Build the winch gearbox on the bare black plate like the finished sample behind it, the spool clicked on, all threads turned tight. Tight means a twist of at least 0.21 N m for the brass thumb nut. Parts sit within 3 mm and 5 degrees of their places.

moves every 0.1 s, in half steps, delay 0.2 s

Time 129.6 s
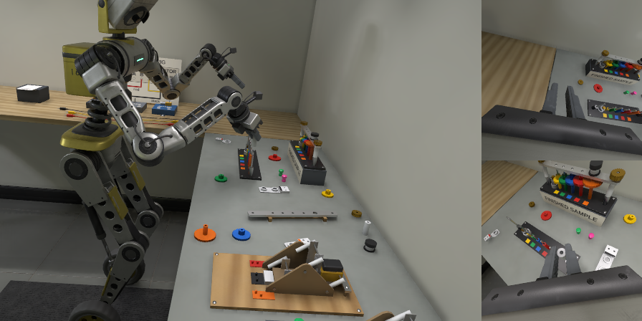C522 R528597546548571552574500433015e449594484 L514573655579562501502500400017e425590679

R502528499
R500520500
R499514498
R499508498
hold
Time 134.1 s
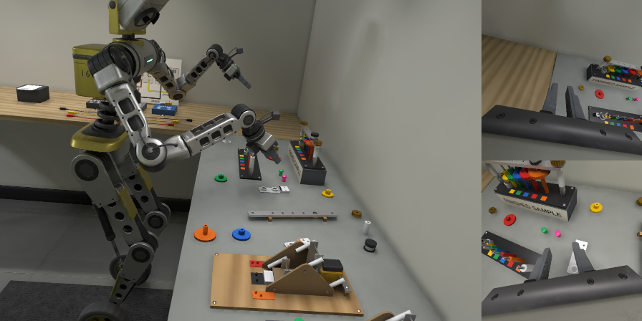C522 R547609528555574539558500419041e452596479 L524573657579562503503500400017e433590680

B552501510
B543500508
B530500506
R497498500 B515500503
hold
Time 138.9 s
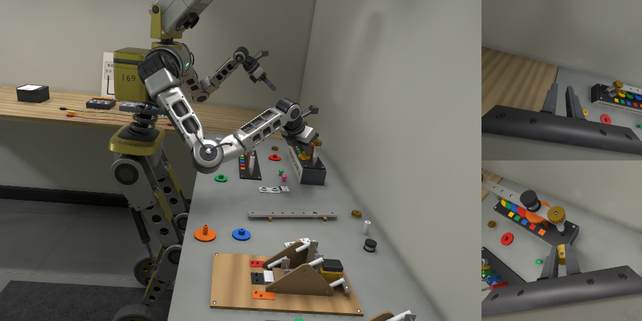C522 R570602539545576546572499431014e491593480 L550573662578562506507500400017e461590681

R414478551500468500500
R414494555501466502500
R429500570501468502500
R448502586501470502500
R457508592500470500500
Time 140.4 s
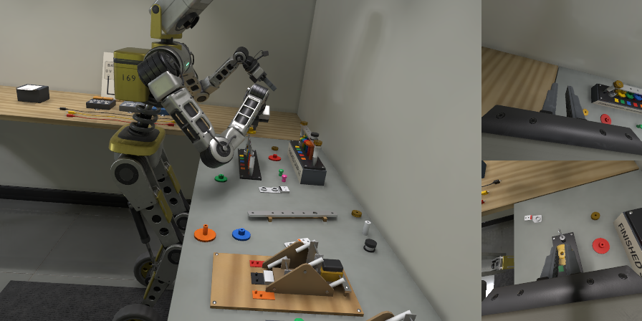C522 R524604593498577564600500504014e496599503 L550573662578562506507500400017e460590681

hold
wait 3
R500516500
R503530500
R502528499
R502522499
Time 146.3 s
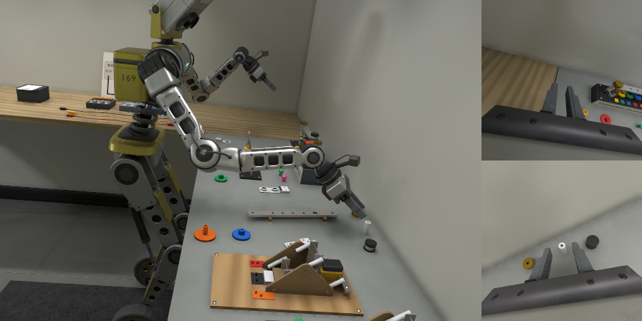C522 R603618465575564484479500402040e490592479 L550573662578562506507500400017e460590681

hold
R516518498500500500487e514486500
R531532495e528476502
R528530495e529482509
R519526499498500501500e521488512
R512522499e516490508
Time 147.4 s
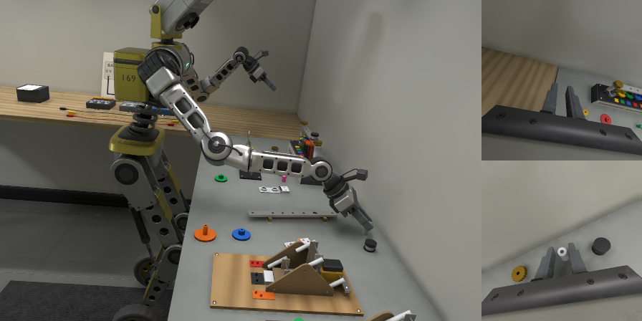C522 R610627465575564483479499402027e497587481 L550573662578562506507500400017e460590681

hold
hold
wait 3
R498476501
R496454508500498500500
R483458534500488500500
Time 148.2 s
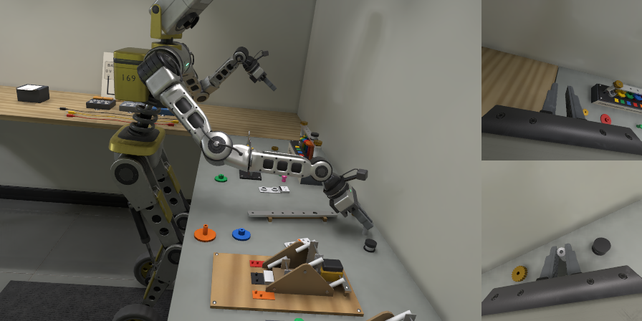C522 R610627465575564483479499402015e497587481 L550573662578562506507500400017e460590681

R467474565501478502500
R456482580501472502500
R455484588502468499500
R454486591502468499500
R452486592500470500500
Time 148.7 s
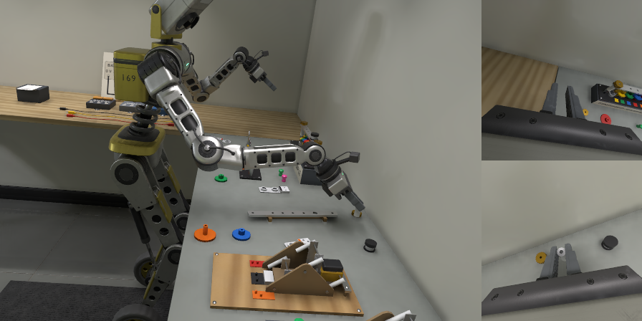C522 R603618477576565494492499400015e490590476 L550573662578562506507500400017e460590681

R451486593500470500500
R450486592501470502500
R451486591501470502500
R453486589500470500500
R452486588500470500500
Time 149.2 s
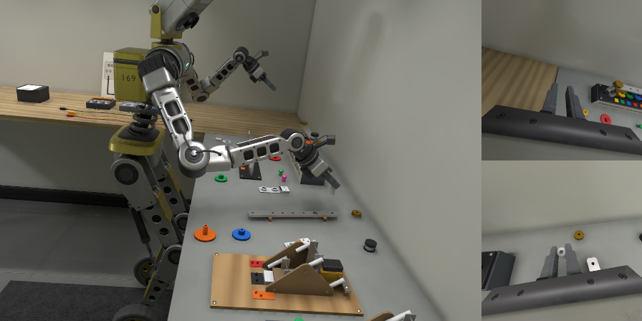C522 R590614502575564516521500402015e482594472 L550573662578562506507500400017e461590681

R454486584500472500500
R464490564500478500500
R477494541501484502500
R489498520
hold
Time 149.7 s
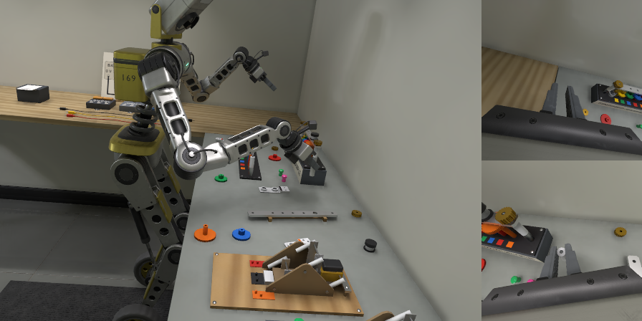C522 R578610524568565534545499411015e480595471 L550573662578562506507500400017e461590681

hold
hold
B495500500
B483500500
B468500500
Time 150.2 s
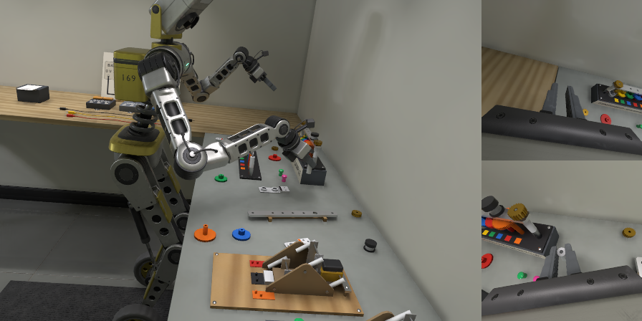C522 R576610527567565537548500412015e480595471 L550573662578562506507500400017e461590681

B457500500
B454500499
B461500499
B476500500
R503502500
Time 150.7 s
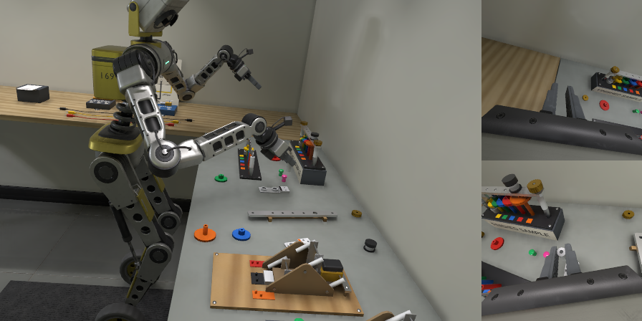C522 R556610526567565536548500412015e462595471 L530573661579562505507500400017e443590681

hold
hold
hold
hold
hold
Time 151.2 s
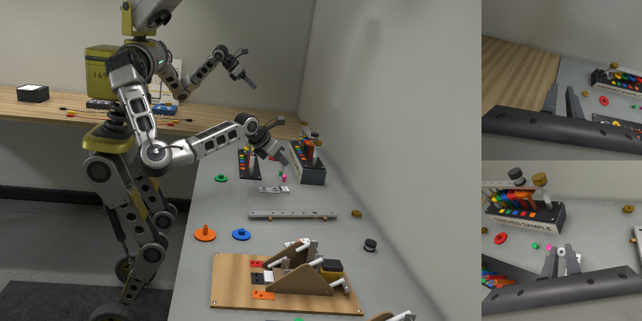C522 R553610526567565536548500412015e456595471 L527573661578562505507500400017e437590681

R481492533500488500500
R462486568500478500500
R451482586500470500500
R447480591500466500500
R447478591500468500500
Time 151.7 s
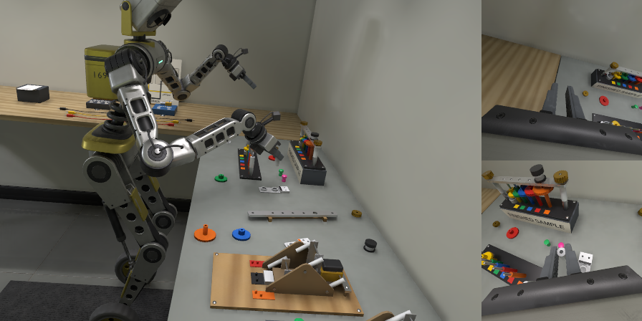C522 R547608535563565543557500418015e457595471 L527573661578562505507500400017e437590681

R447480591500470500500
R446480594500470500500
R445480595501470502500
R445478592501470502500
R447480588500468500500
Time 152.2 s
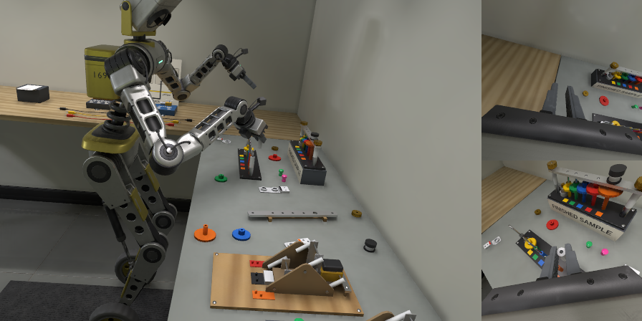C522 R532602561547565560579499439015e462596477 L527573661578562506507500400017e437590681

R448480586502468499500
R450484579502472499500
R466500556500480500500
R482514530500490500500
R492512510501496502500
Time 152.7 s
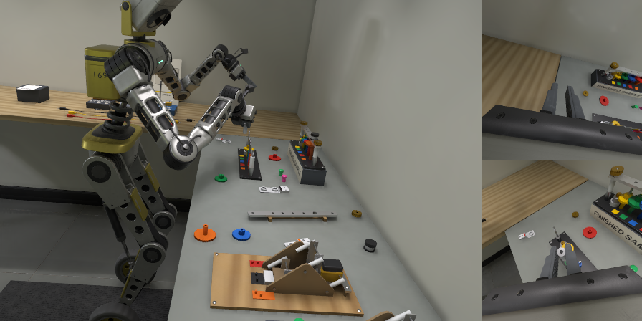C522 R517598585528565571593499464015e471596491 L527573661578562506507500400017e437590681

hold
R502500499500500500500
hold
hold
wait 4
R508500521
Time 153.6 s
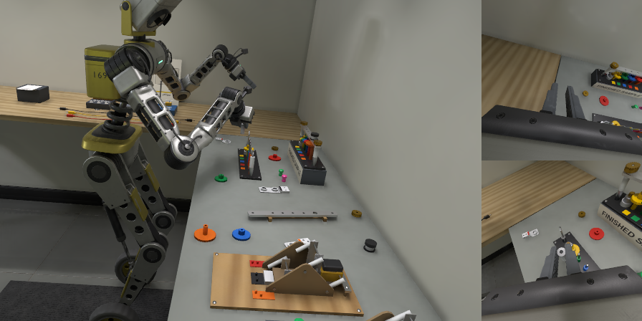C522 R517599586526565572594500466015e470597491 L527573661578562505507500400017e437590681

R516500543
R523500560
R524500566
R524498562
R518500553
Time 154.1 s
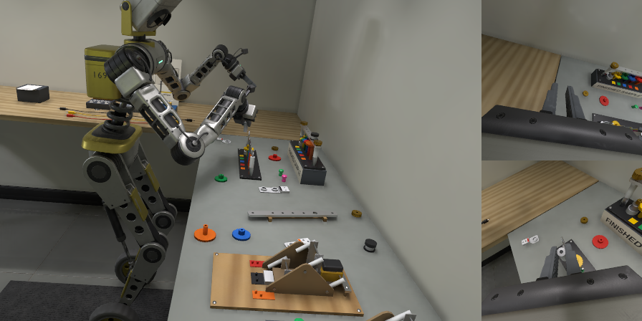C522 R520599596526565572594500466015e474596499 L527573661578562506507500400017e437590681

R514500537e507498537
R508500521
R504500512
R502500506
R501506502
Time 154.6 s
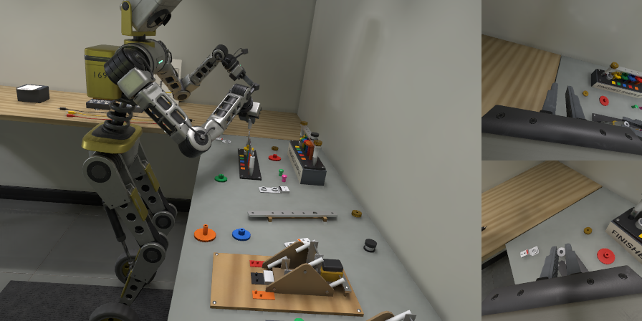C522 R524599607526565572594500466015e478594510 L527573661578562506507500400017e437590681

R500514500
R502516499
R502516499
R500512500
R500508500
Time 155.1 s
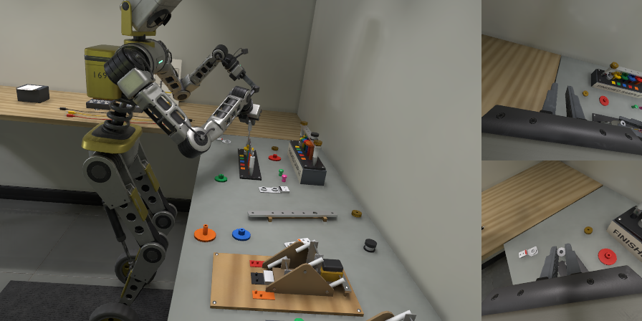C522 R525602608526565572594500466015e477595511 L527573661578562505507500400017e437590681

hold
hold
hold
R499510498
R499520498
R500530500
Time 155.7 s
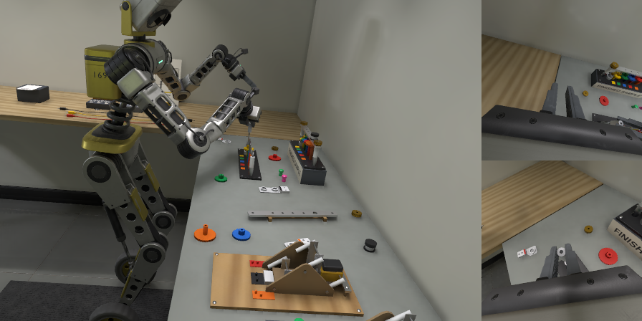C522 R525604608526565572594500466015e477595511 L527573661578562505507500400017e437590681

R500536500
R500540500
R500538500
R500532500
R500524500
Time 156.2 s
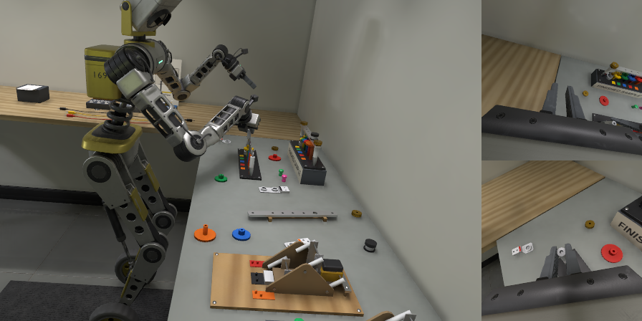C522 R524612608526565572594500466015e474598510 L527573661578562505507500400017e437590681

R500512500
hold
hold
R500500500500500500510
R500500500500500500508
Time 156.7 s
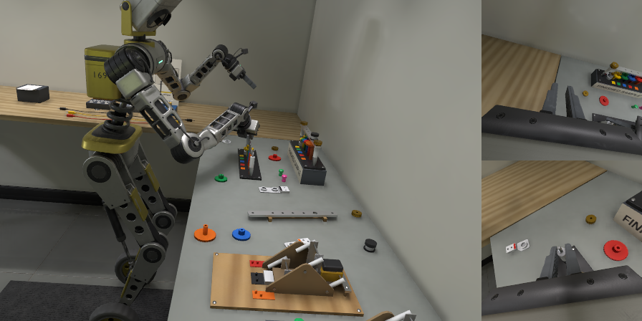C522 R524617608526565572594500466015e472600510 L527573661578562505507500400017e437590681

hold
hold
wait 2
R495482482500500500519
R488462462
R482452447497502502500
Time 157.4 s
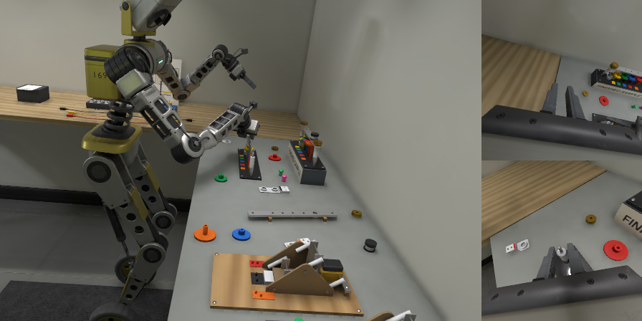C522 R524617607526565572594500466023e472600510 L527573661578562505507500400017e437590681

R479452436492506503500
R474464418491508504500
R469478404489508505500e482496432
R466490397487508506500e472494429
R465498395487510506500
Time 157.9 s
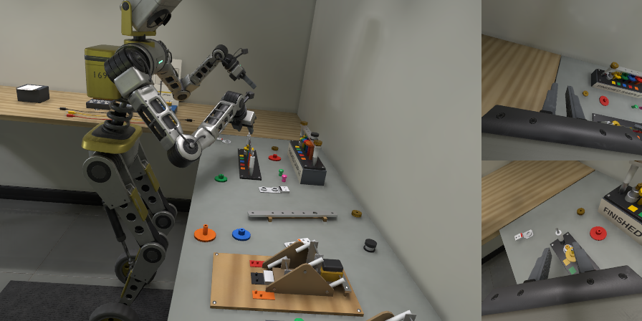C522 R519605589528569567592500461042e472597497 L527573661578562505507500400017e437590681

R465502395489508505500
R466506397492506506500
R467514398
R467526401
R469540404498500501500
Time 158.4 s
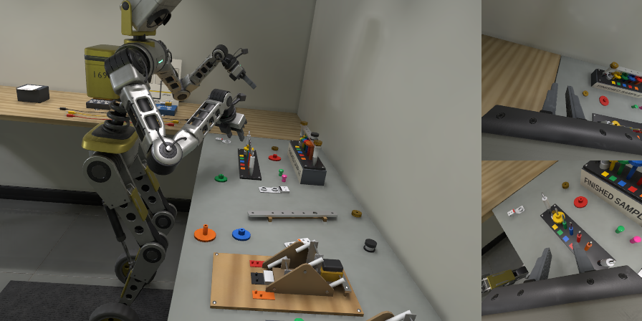C522 R509605560529576558589500455042e461594475 L527573661578562505507500400017e437590680

R471550410
R472556415
R474554421
R480542441
R488526462
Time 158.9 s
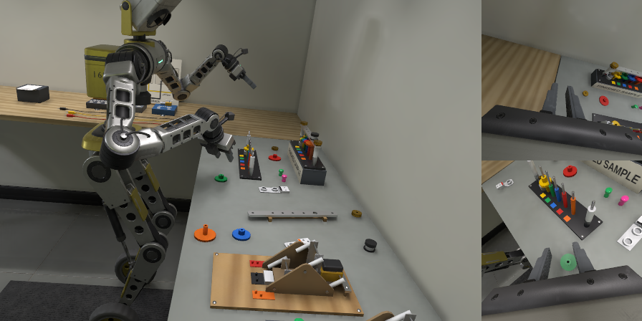C522 R501617535529577557589500455042e438583452 L527573661578562505507500400017e437590680

R495512482
R498504494
hold
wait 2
R505516514499500498488
R510532527
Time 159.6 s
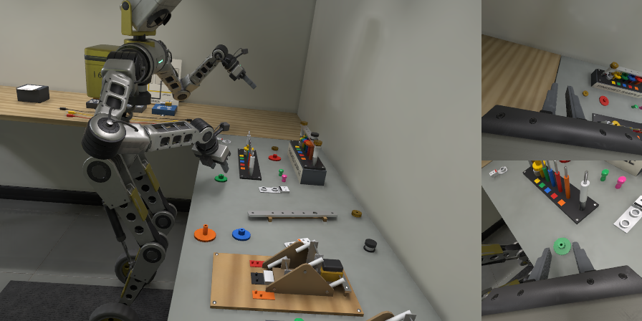C522 R499622528529577557589500455042e431574446 L527573661578562505507500400017e437590680

R508532526
R506526515
R504522509
R503520508
hold
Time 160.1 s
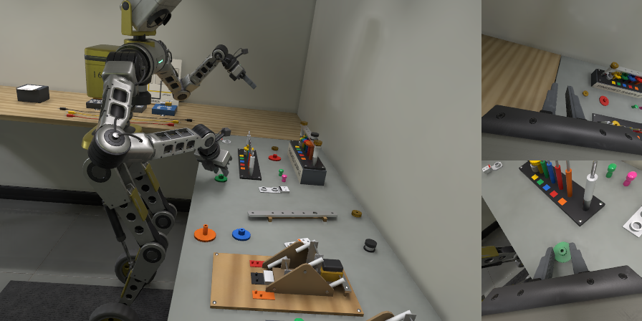C522 R501629533529577557589500455030e433582451 L527573661578562506507500400017e437590681

R501502502
R500500500500500500470
hold
hold
hold
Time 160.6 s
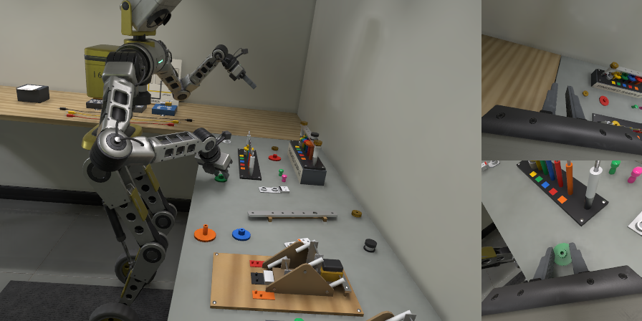C522 R501631534529577557589499455028e433585452 L527573661578562506507500400017e437590681

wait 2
R501476502
R505452507500498500500
R514446530500488500500
R525452556500476500500
R531458571500468500500
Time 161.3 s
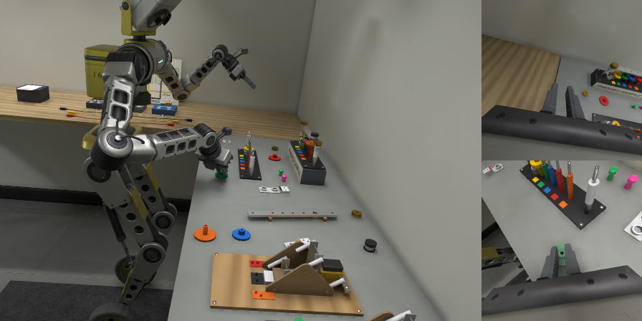C522 R501626534529577557589500455014e434583452 L527573661578562506507500400017e437590680

R532462573500466500500
R534470576500468500500
R535474578500472500500
R532464573502470499500
R529452565502470499500
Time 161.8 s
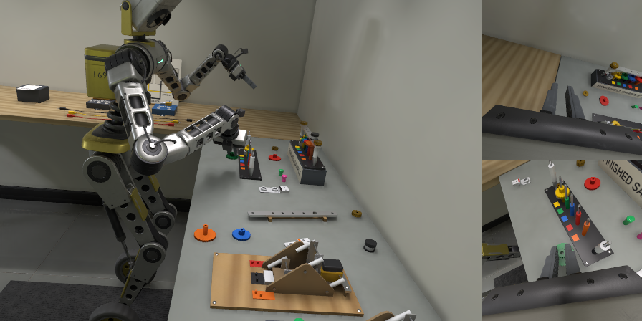C522 R509615553512577563598500481014e456591466 L527573661578562506507500400017e437590680

R532456570500478500500
R539468580500486500500
R542482583
R539496576
R526512550
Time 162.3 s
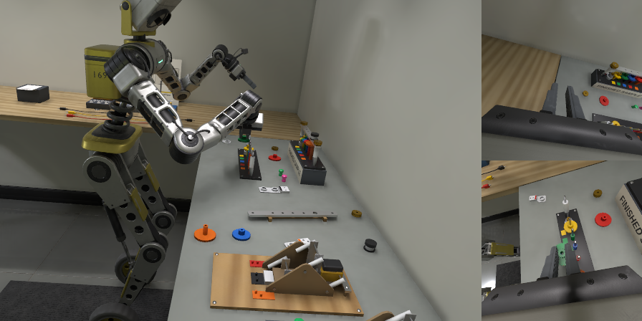C522 R519605573497577564600500505014e476588487 L527573661578562506507500400017e437590681

R514520524
R506516508
R501506502500500500500
hold
hold
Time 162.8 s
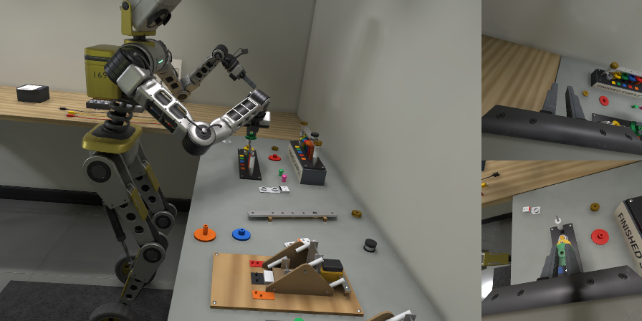C522 R525607585497577564600500505014e482587498 L527573661578562506507500400017e437590681

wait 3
R500506497
R500512497
R499516498
R500518500e493512505
R500520500
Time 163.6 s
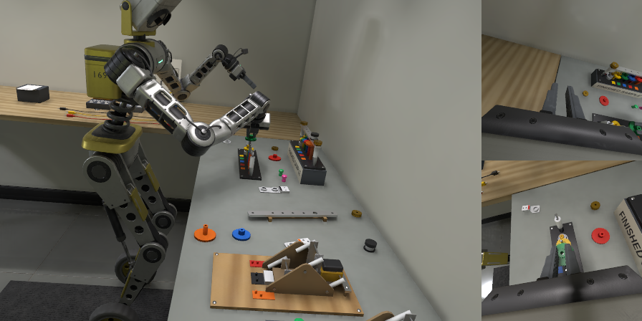C522 R525609585497577564600500505014e481587498 L527573661578562505507500400017e437590681

R500526500
R502532499
R500534500
R502532499
R499526498
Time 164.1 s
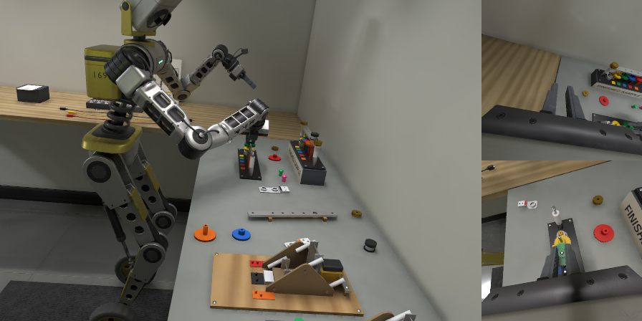C522 R525616585497576564600500505014e479590498 L527573661578562505507500400017e437590681

R499514498
hold
hold
R502500499500500500510
R502500499500500500506
hold
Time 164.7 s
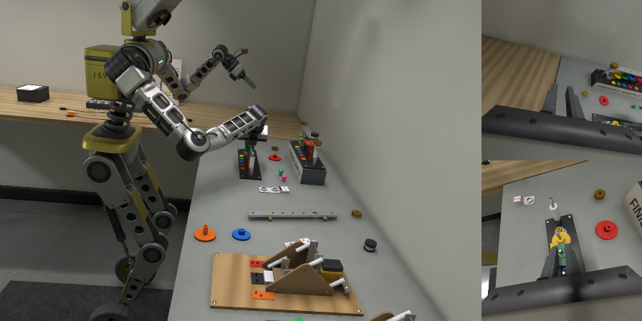C522 R525620585497576564600500505014e478592498 L527573661578562505507500400017e437590681

hold
hold
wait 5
R501480484500500500521
R501460467
R502452462
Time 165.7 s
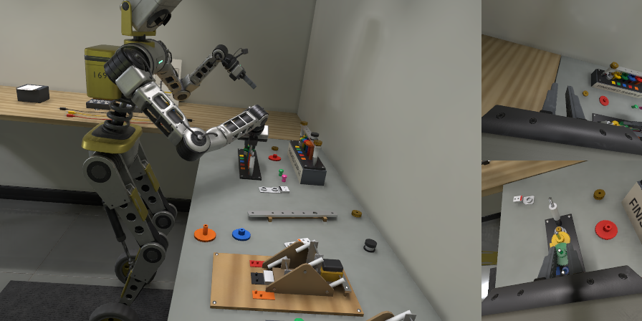C522 R525620585497576564600500505020e478592498 L527573661578562505507500400017e437590681

R502452462
R504446461
R507444458500504500500
R509462447500516500500
R514484434500530500500e474502452
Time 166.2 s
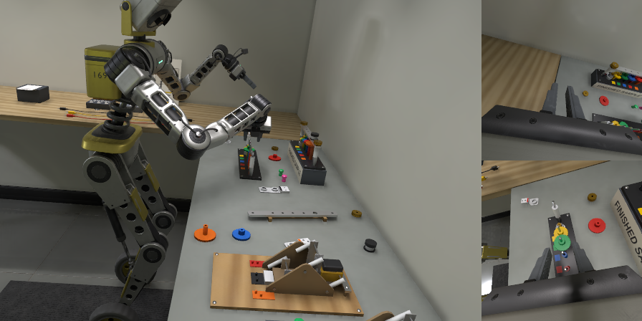C522 R526607575497576564600499505041e479587490 L527573661578562505507500400017e437590681

R517496420501536502500e462506446
R519500409501536502500
R521500402500536500500
R520502400498536501500
R519502401498536501500
